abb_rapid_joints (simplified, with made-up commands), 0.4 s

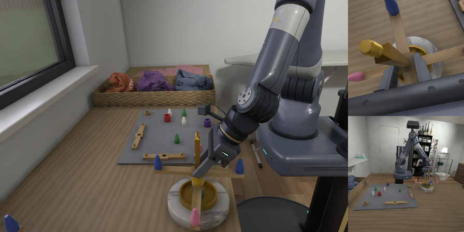R joints -53 31 107 -57 35 -77, 408 281 129, 57 -4 -82, -8 -100 0, 31. Torso joints 479. Camera 422 775 524, 8 -89 -44, -100 -6 -5
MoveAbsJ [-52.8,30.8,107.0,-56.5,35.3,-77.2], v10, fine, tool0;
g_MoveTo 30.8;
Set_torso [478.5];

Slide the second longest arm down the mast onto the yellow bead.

MoveAbsJ [-52.9,30.8,107.1,-56.5,35.3,-77.5], v10, fine, tool0;
g_MoveTo 45.7;
